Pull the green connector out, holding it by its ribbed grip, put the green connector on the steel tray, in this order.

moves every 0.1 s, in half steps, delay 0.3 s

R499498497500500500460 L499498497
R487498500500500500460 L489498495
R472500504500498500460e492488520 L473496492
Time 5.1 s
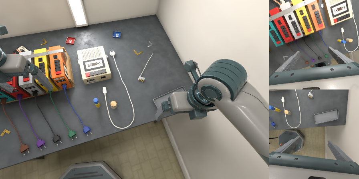C564 R546629284500600500600500509128e598586221 L411631307500600500600500510128e333577276

R440504511500496500462e481470540 L445492483
R406506519500494500500e469448560 L413488475
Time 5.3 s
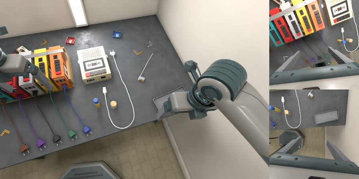C564 R546629284500600500600500509116e598586221 L411631307500600500600500510128e333577276

R379510525500494500500e453426578 L386484469
R361512528500494500500 L369482464
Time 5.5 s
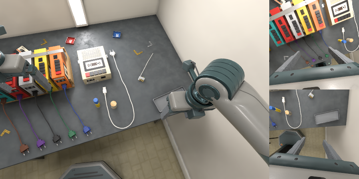C564 R544629284500600500600500510064e598585222 L409631307500600500600500510128e332577276

R353514530500494500500 L361482461
R350514531502494501500 L360482459
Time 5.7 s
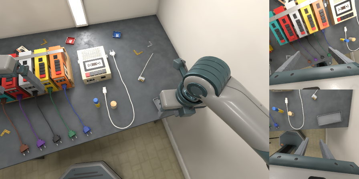C564 R537630286500600500599500512050e596582225 L403630305500600500600500510128e327577273

R350514531501492503500e407424605 L362482459e401512415
R350514531501492503500e399430603 L360482459e405506408
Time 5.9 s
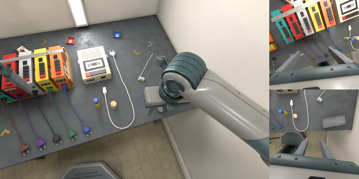C564 R526631289501600499599500513050e591575232 L392629303500600500600500510128e318578268

R350514531501492503500e391438602 L364482460e412492399
R350514531501492503500e383448602 L366482461e420494400
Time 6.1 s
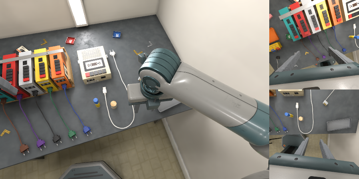C564 R514632291501600500599499515050e585569241 L381628300500600500600500510128e310579262

R350514531501492503500e378458598 L385484467e436500415
R350512531501492503500e372466595 L410488472
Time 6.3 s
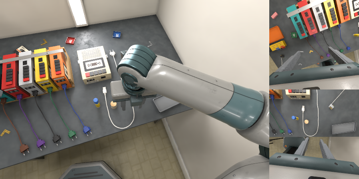C564 R503633294501600499599499517050e578563249 L370626297500600500600500510128e302580255

R351514534501492503500e368474589 L443492482
R351514534e366482582
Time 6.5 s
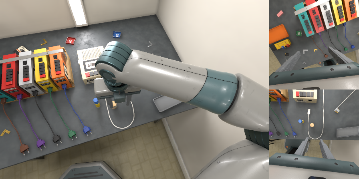C564 R491635297501600500598499519050e569558257 L359625294500600500600500510128e295579246

R353514534501494503500e361488576
R351514534501494503500e359494570
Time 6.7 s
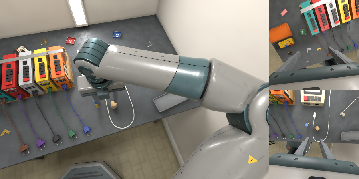C564 R479636299501600499598499521050e559555265 L352624292501600500600499510128e290579240

R352514532501492503500e357502563
R352516532501492503500e357508556
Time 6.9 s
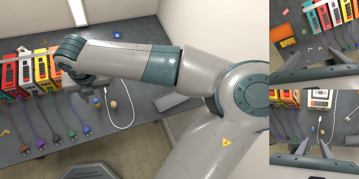C564 R468637302501600499597499523050e548553272 L350624291500600500600500510128e288580238

R354518532
R355524535501494503500
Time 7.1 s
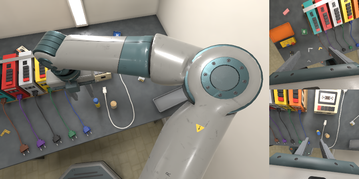C564 R456638305501600499597499525050e537552277 L349624291500600500600500510128e288580237

R359534536502494501500
R363546537502494501500e359544536
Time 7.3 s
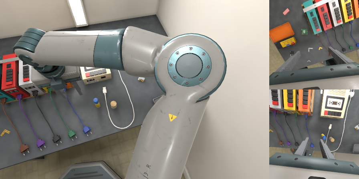C564 R444640308501600499596499527050e525552282 L349624291500600500600500510128e288580237

R376562537e369552531
R393580534e387562528
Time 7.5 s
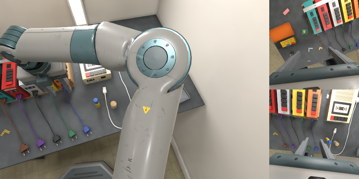C564 R432642310501600499596500528050e514553286 L349624291500600500600500510128e288580237

R422584528501498503500e415566526
R453576523
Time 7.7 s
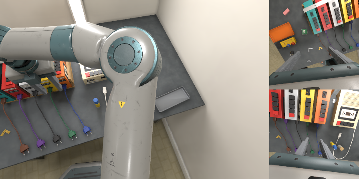C564 R421646314501600499595499530050e503557289 L349624291500600500600500510128e288580238

R479552514
R493528508
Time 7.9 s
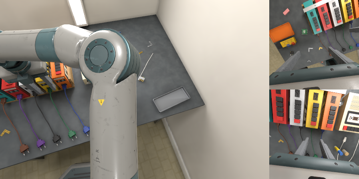C564 R413652316501600499595499530050e493561291 L349624291500600500600500510128e288580238

hold
hold
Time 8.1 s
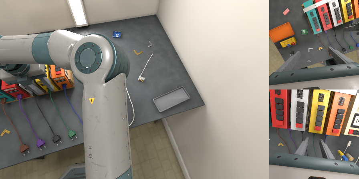C564 R409658318501600499595500531050e487566293 L349624291500600500600500510128e288580238

R503500499502500501500
hold
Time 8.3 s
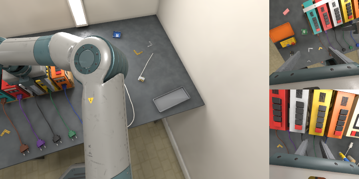C564 R408661319500600499595500531050e486568294 L349624291500600500600500510128e288580238

hold
hold
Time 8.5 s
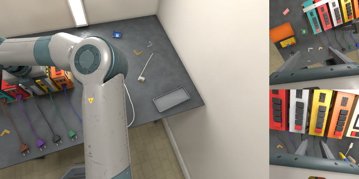C564 R408661319500600500595500531050e486568294 L349624291500600500600500510128e288580238

hold
R503496497 L503496497
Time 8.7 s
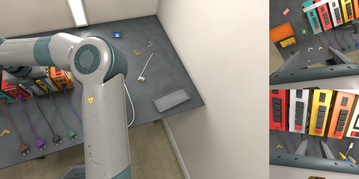C564 R408661319500600500595500531050e486568294 L349624291500600500600500510128e288580238

R503494497 L504494495
hold
R503496497
hold
L503498499
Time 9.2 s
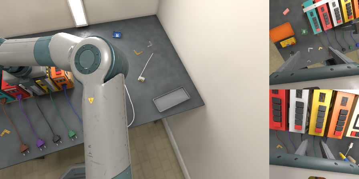C564 R408661319500600500595500531050e486568294 L349624291500600500600500510128e288580238

hold
R502502501
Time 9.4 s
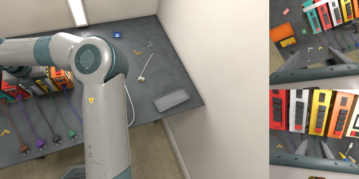C564 R408661319500600500595500531050e486568294 L350624291500600500600500510128e288579237

R500516506
R498532514
R496546520
R493550523
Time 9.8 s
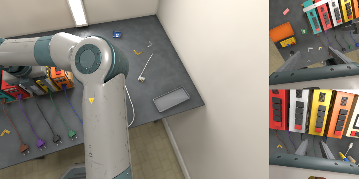C564 R408661319500600500595500531050e486568294 L350624291500600500600500510128e288579238

R494546519
R497536516e481530507
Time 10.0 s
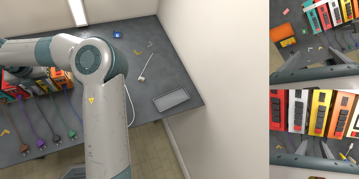C564 R408663320500600500595500531050e486569295 L350624291500600500600500510128e288579238

R500522508
hold
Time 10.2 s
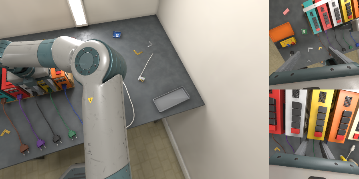C564 R408667322500600500595500531050e485573296 L350624291500600500600500510128e288579238

hold
hold
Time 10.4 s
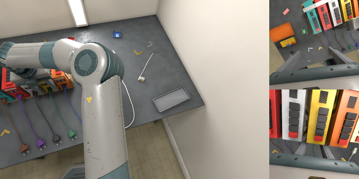C564 R407670323500600500595500531050e483575296 L350624291500600500600500510128e288579238

R503498499499500502460
R503498499499500502460
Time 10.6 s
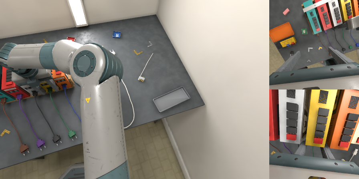C564 R407672324500600500595500531050e483576296 L350624291500600500600500510128e288580238

R503498499500500500460
hold
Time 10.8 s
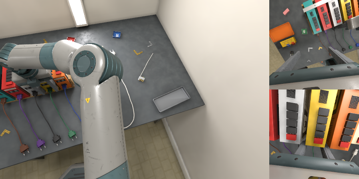C564 R407672324500600500595500531050e483576296 L350624291500600500600500510128e288580238

hold
R501498498500500500460
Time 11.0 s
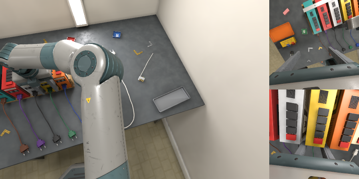C564 R407672324500600500595500531050e483576296 L350624291500600500600500510128e288580238

R503498499500500500481
hold
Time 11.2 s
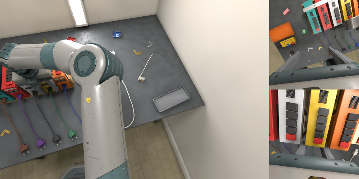C564 R407672324500600500595500531032e483576296 L350624291500600500600500510128e288580238

hold
R504498493
R507498485
R510498476
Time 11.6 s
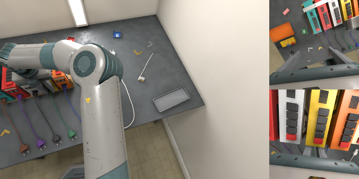C564 R407672324500600500595500531018e483576296 L350624291500600500600500510128e288580238

R513498466
R515488459
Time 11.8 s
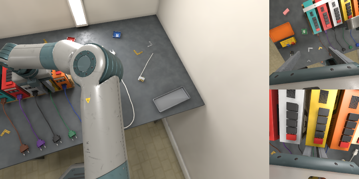C564 R407672324500600500595500531018e483576296 L350624291500600500600500510128e288580238

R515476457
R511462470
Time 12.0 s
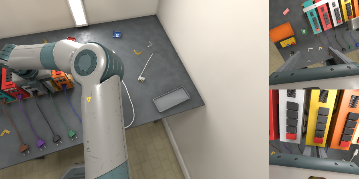C564 R407672323500600501595500531018e484575296 L349624291500600500600500510128e288580238

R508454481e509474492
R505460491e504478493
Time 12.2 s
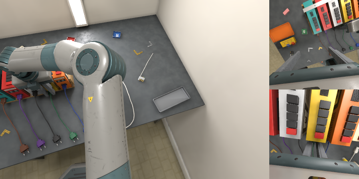C564 R408671319500600500595500531018e485574296 L350624291500600500600500510128e288580238

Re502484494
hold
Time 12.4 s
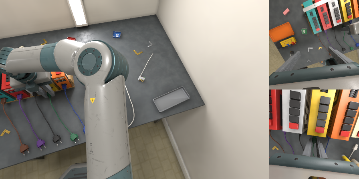C564 R409668317500600500595500531019e486572296 L350623291500600500600500510128e288580237

hold
hold
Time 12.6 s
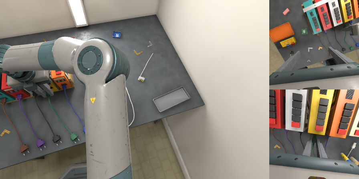C564 R409665317500600500595500531019e487570295 L350624291500600500600500510128e288580237

R503480497
R504456493
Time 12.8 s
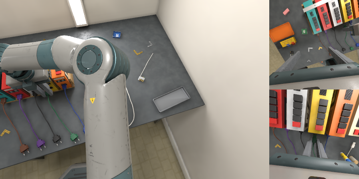C564 R409664317500600500595500531018e487569294 L350624291500600500600500510128e288580238

R510420486
R517394478
R528378463e539430470
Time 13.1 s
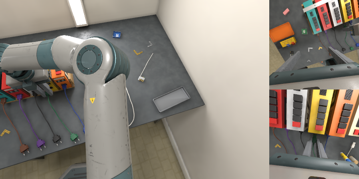C564 R409664317500600500595500531018e487569294 L350624291500600500600500510128e288580238

R541376448e549424465
R553384431e560422460
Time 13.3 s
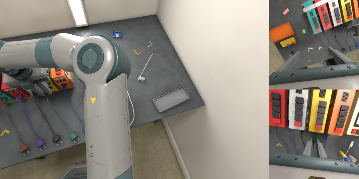C564 R410659316500600500595500531018e488566293 L350624291500600500600500510128e288580238

R564398415e572428457
R574416403e578436457
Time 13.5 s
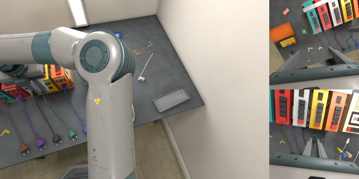C564 R411653315500600500595500531018e491561291 L350624291500600500600500510128e288580238

R581434395498502499500e585444455
R586446391e588450454
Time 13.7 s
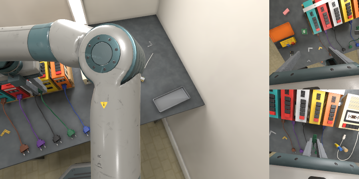C564 R415640309500600500595500531018e496554288 L350624291500600500600500510128e288580238

R587452393498504499500
R580456412498506499500
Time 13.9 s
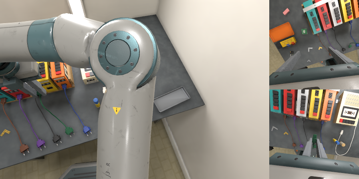C564 R420633302500600501595500531018e502548284 L350624291500600500600500510128e288580238

R570458436498510499500
R556460467498514499500
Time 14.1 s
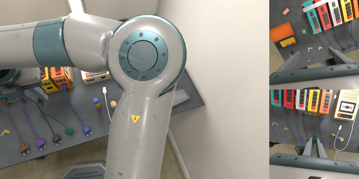C564 R426629294499600501595500531018e509543280 L350624291500600500600500510128e288580238

R550460493498518499500
R549456511498524499500
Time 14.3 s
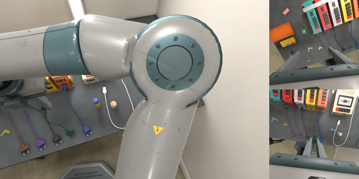C564 R433625286499600501596500530018e516540276 L350624291500600500600500510128e288580238

R556454522498528499500e547488470
R567454527501534498500e554490468
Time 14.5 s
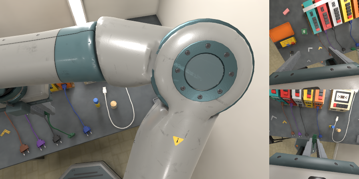C564 R438622282499600501596500526018e521538273 L350624291500600500600500510128e288580238

R577456530501536498500e559492466
R584462532501540498500e564500468
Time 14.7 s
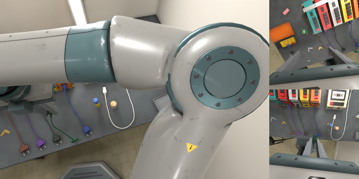C564 R441619283499600500598501521018e525537271 L350624291500600500600500510128e288580238

R591470537500542500500e567504466
R595476540500544500500
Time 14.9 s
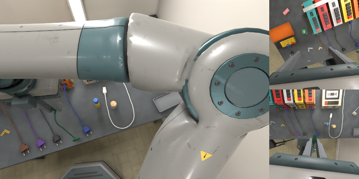C564 R446615285500600500599501512018e529536268 L350624291500600500600500510128e288580238

R599482539500546500500 L503498499
R601484540501548498500
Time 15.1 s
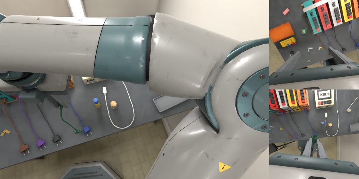C564 R452612287500600500600500502018e534536266 L350624291500600500600500510128e288580237

R603486538501548498500
R604486536501550498500e559514466
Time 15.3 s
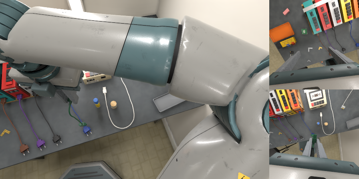C564 R459610291499600500599501490018e540536263 L350624291500600500600500510128e288580238

R603486534501550498500e557514463
R603484534501550498500e553512464
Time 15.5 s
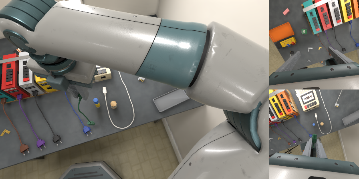C564 R467608294499600500597501477018e546537260 L350624291500600500600500510128e288580238

R601486531501550498500e550516467
R601492531501550498500e552524474
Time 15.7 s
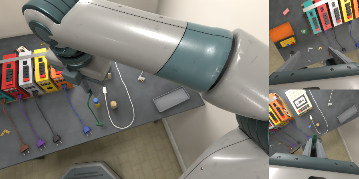C564 R475608297500600499593500464018e551539257 L350624291500600500600500510128e288580238

R600500529501550498500e555542484
R595510525501550498500
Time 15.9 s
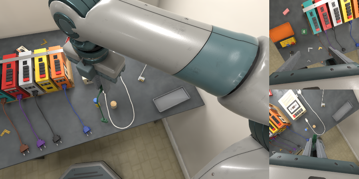C564 R483606300500600500587500451018e556540254 L350624291500600500600500510128e288580238

R592520522501550498500
R586532518501548498500
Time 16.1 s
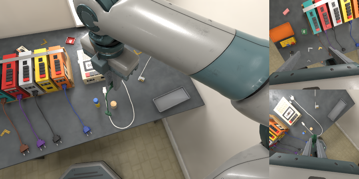C564 R492606302500600500580500440018e560541251 L350624291500600500600500510128e288580238

R585540518503546499500e548550488
R581550517502544501500e550562493
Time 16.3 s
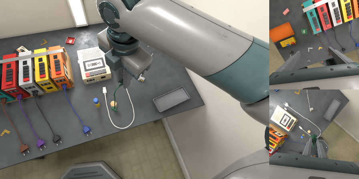C564 R499606305500600500571500429018e565545250 L350624291500600500600500510128e288580238

R581560517500542500500
R579564516500538500500
